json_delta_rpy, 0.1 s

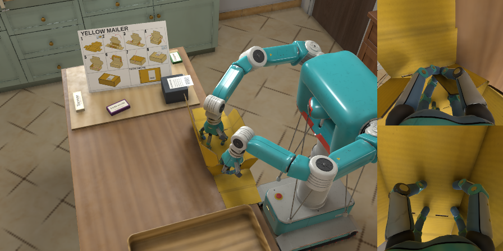R 589 -54 15, 0 1 -100, 76 -65 -1, 69, tips 0 -41 123, 39 0 123, 0 41 123, -41 0 123. L 598 131 40, 21 -11 -97, 80 59 11, 0, tips 0 6 122, 8 0 123, 0 -7 123, -8 0 123. Base. Camera 986 1001 1329, -18 -66 -73, -96 28 -2

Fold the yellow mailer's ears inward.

{"right": {"position": {"x": -0.2, "y": 0.1, "z": 1.5}, "rotation": {"roll": 2.2, "pitch": -0.1, "yaw": -0.1}, "index": {"index_x": 1.7, "index_y": 0.0, "index_z": 0.4}}, "left": {"position": {"x": -1.4, "y": -3.3, "z": -1.5}, "rotation": {"roll": 0.8, "pitch": -1.2, "yaw": 3.0}}}
